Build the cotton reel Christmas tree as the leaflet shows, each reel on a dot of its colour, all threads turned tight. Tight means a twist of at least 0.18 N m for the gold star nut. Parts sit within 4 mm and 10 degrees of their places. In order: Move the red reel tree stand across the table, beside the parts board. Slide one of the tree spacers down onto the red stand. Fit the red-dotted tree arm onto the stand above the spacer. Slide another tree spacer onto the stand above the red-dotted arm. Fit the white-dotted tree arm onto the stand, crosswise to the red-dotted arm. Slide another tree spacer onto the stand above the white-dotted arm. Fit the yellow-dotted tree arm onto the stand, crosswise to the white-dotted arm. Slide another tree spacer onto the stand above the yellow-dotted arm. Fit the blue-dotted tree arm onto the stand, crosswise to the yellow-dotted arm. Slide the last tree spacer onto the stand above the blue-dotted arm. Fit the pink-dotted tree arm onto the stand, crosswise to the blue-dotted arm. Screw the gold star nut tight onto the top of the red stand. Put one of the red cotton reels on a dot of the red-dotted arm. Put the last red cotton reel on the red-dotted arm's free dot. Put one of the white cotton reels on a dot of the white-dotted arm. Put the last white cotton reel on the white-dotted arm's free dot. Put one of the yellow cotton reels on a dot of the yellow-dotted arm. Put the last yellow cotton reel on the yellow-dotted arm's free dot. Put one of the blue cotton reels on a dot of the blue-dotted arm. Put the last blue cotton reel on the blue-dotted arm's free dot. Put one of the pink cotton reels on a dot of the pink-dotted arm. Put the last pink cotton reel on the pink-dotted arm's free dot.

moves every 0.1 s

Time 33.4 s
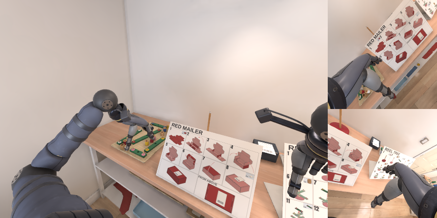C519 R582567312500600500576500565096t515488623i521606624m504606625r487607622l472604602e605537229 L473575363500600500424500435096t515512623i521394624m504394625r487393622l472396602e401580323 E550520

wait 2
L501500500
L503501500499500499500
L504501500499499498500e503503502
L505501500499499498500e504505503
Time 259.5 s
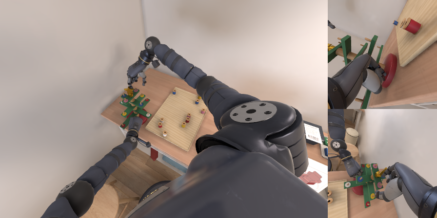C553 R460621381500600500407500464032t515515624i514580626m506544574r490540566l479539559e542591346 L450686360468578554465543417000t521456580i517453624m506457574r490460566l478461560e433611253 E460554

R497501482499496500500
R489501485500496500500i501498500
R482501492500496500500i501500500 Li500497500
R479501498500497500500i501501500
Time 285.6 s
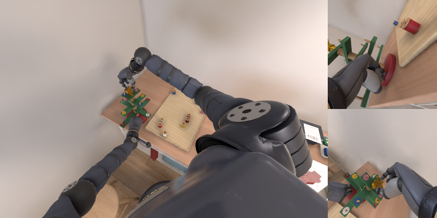C553 R448622378499600500405499531014t515526624i515567625m507544575r491541566l479539560e540599342 L450686360468578554465543417000t521456580i517449625m506457574r490460566l478461560e435612254 E460554

hold
R500502503
hold
hold
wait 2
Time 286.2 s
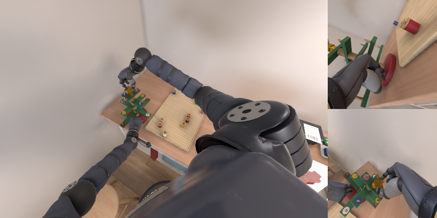C553 R448622378499600500405499530014t515526624i515567625m507544575r491541566l479539560e540599341 L450686360468578554465543417000t521456580i517449625m506457574r490460566l478461560e435612254 E460554

R499502502499491500500
R499502502499482500500
R499501503500479499500
R499502503500481499500
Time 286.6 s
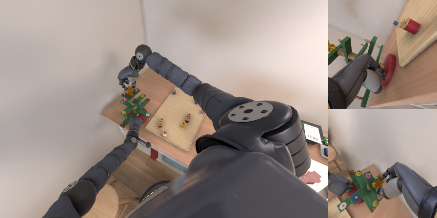C553 R448622378500600500400500505015t516526624i515568625m507544575r491541566l479539560e538597343 L450686360468578554465543417000t521456580i517449625m506457574r490460566l478461560e435612254 E460554

R499502502499488500500
Li500498500
hold
Rt498501500
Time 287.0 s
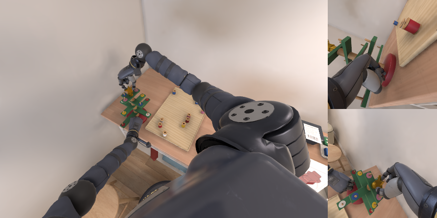C553 R448622378500600499400500499015t516526625i515568625m507544575r491541566l479539560e537596344 L450686360468578554465543417000t521456580i517449625m506457574r490460566l478461560e435612254 E460554

Ri501499501
hold
Ri501498500
R499502502500501500500
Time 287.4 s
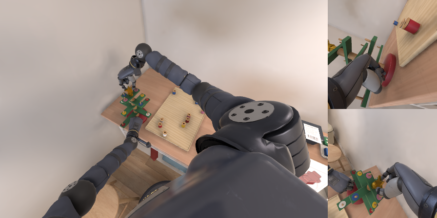C553 R448622378500600499400500499015t515526625i515568626m507544575r491541566l479539560e537596344 L450686360468578554465543417000t521456580i517449625m506457574r490460566l478461560e435612254 E460554

R499502502500508500500t498501499
R500502502500515500500
R500501502500516500500
R500501502500513500500t500501500
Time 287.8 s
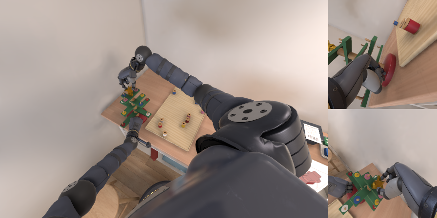C553 R448622378500600500402500519013t514527624i516567626m507544575r491541566l479539560e539597343 L450686360468578554465543417000t521456580i517449625m506457574r490460566l478461560e435612254 E460554

Rt501500501i499499500
Ri499500500
Rt501499500
Ri500501500
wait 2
R499502503499501500500
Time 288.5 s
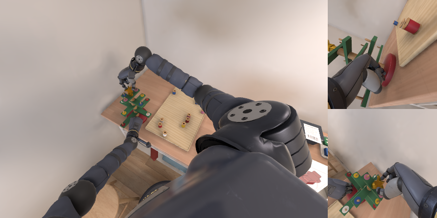C553 R448622378500600500402500522014t515526624i515567626m507544575r491541566l479539560e539598342 L450686360468578554465543417000t521456580i517449625m506457574r490460566l478461560e435612254 E460554

hold
hold
R500501502500492500500
R500501502500484500500
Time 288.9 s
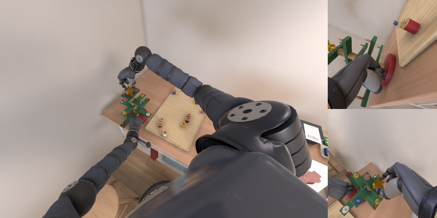C553 R448622378500600500402500518014t515526624i515567626m507544575r491541566l479539560e539597343 L450686360468578554465543417000t521456580i517449625m506457574r490460566l478461560e435612254 E460554

R499502503500481500500
R499502502500482500500
R499502502500490500500 Li500499500
hold
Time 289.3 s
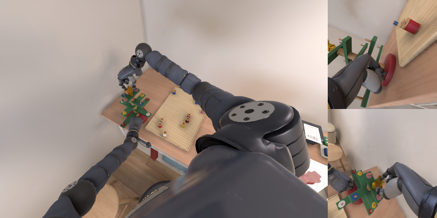C553 R448622378500600500400500495015t516526624i515568626m507544575r491541566l479539560e537595344 L450686360468578554465543417000t521456580i517449625m506457574r490460566l478461560e435612254 E460554

Rt499501500
Ri500499499
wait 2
Rt499501500
Rt500504500i501497500m500500499r500500499l500500499
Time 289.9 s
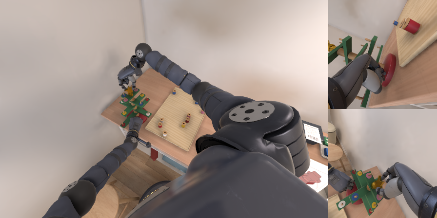C553 R448622378500600500400500495015t515526624i515568625m507544575r491541566l479539560e537595344 L450686360468578554465543417000t521456580i517449625m506457574r490460566l478461560e435612254 E460554

R500501502499506500500t500508499i501493499m500500497r500500498l500500498
R500501502499513500500t501511497i502489498r500500497l501500497
R500501502500515500500t500507498i501493498m500500497r499500497
R500501502500512500500t499503499i501494499m500500497r499500497l501500497
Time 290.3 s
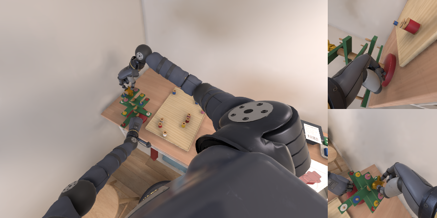C553 R448622378500600500401500511006t517533623i515564625m507544572r490541564l479539557e539597343 L450686360468578554465543417000t521456580i517449625m506457574r490460566l478461560e435612254 E460554

R500501502500506500500t498499500i500497499m500500497r500500497
Rt499498501i500498500m500500497r500500497l500500498
Rt499498501i500499500r500501498l500501499
Rm499500500r500501500
Rt500499500i501500500m500500502r500500502l500500501
Rl500499502
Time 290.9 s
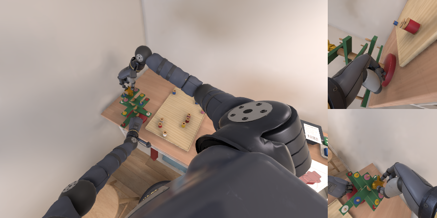C553 R448622378500600500401500516009t515530624i515565625m506544568r490541561l479540555e539597343 L450686360468578554465543417000t521456580i517449625m506457574r490460566l478461560e435612254 E460554

Rt500496500i500502500m500500502r500500502
Ri499502500m500500502r500500502l500500502
Ri499502500r500500502l500500502
R500498503500501499500m500500502r500500502
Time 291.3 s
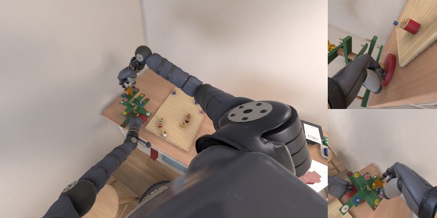C553 R448622378500600500401500516014t515527624i515568625m507544571r490541564l478539558e539597343 L450686360468578554465543417000t521456580i517449625m506457574r490460566l478461560e435612254 E460554

R500493503500499499500m500500502r500500502l500500502
R500491503500492500500i500499500m499500502
R499492502499484500500i500499500m499500502l501500501
R499495502499471500500
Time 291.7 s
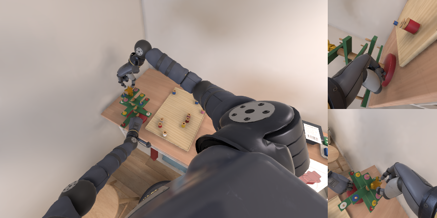C553 R448618378501600500400501498014t515527624i515568625m506543574r490541566l479539559e538594345 L450686360468578554465543417000t521456580i517449625m506457574r490460566l478461560e435612254 E460554

R499499502499460500500m500500501
R499501503500454500500
R499501503500451500500
R499501502500451500500
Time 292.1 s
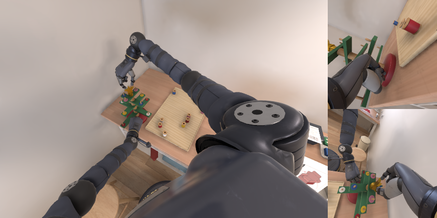C553 R448617378500600500425500433014t515527624i515568625m506543574r490541566l479539559e525586349 L450686360468578554465543417000t521456580i517449625m506457574r490460566l478461560e435612254 E460554

R499501502500454500500
R499503503499461500500 Li501499500
R500505503499469500500
R500508502500477500500
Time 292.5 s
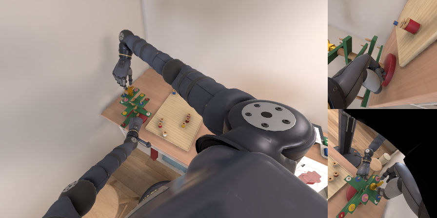C553 R448618378500600499471499404014t515527624i515568625m506543574r490541566l479539559e506573348 L450686360468578554465543417000t521456580i517449625m506457574r490460566l478461560e435612254 E460554

R500511503501485499500
R500512503500492499500 Li500499500
R500510503
R500507503500500500500
